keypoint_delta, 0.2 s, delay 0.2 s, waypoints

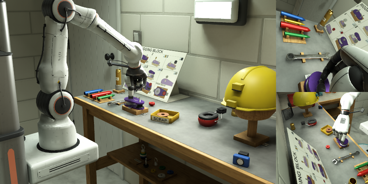R -38 474 1618, -1 100 -1, 7 1 100, 2, tips 24 50 154, 26 82 157, 9 64 89, -15 61 80, -31 59 72. Base. Camera 533, 0 26 96, 100 1 0

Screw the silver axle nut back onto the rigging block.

R498501498497500506508499494t501506497i502491496m500500500r500500500l501500500 B500500500
